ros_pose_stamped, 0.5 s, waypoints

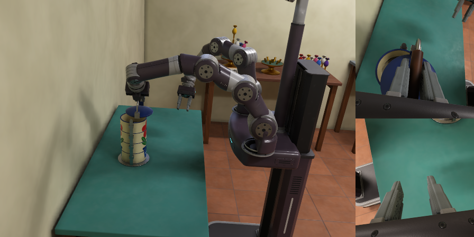R 374 -334 153, 14 67 -73, 99 -17 4, 42. L 566 -3 327, 1 -71 -71, -100 -1 0, 22. Base. Camera 366 1375 877, 2 -91 -42, -100 -4 5
right_pose: {position: {x: 0.3745, y: -0.3339, z: 0.1525}, orientation: {x: -0.706, y: -0.607, z: -0.291, w: 0.221}}
right_gripper: {position: 0.0422}
left_pose: {position: {x: 0.5657, y: -0.0033, z: 0.3269}, orientation: {x: 0.659, y: -0.649, z: 0.271, w: 0.269}}
left_gripper: {position: 0.0215}
base: {forward: 0.0000, left: 0.0000, turn_left: 0.000}

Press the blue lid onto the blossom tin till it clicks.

right_pose: {position: {x: 0.3744, y: -0.3339, z: 0.1526}, orientation: {x: -0.706, y: -0.607, z: -0.291, w: 0.221}}
left_pose: {position: {x: 0.5855, y: -0.0223, z: 0.3230}, orientation: {x: 0.660, y: -0.645, z: 0.275, w: 0.270}}
left_gripper: {position: 0.0003}
